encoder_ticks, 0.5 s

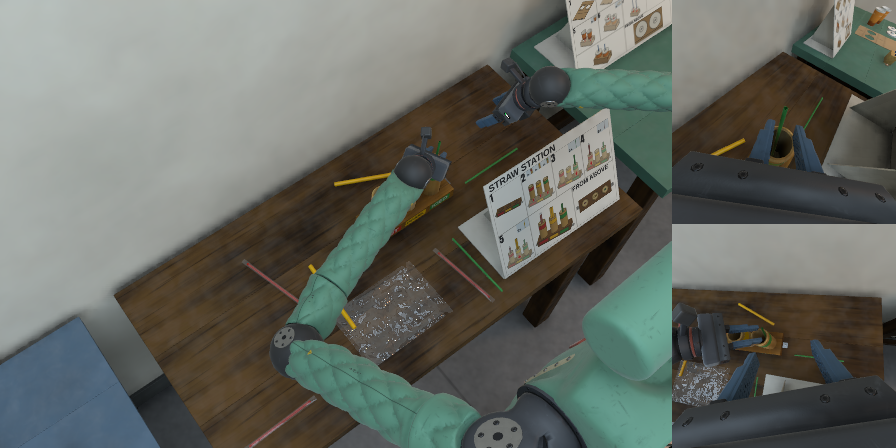R joints 73 74 -79 122 -115 59 35, 731 -374 344, 51 18 -84, 31 -95 -1, 72. L joints 56 15 -76 92 -130 43 9, 782 -268 197, 33 -72 -62, -91 -41 0, 26. Torso joints 847. Base. Camera 27 617 1876, 39 -29 -87, -60 -80 0
2879,2887,1148,3436,736,2724,2449,72,2690,2221,1184,3099,573,2536,2150,26,847,0,0,2048

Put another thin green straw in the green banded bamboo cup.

2878,2888,1148,3436,737,2723,2448,72,2711,2277,1225,3269,506,2682,2320,26,846,0,0,2048
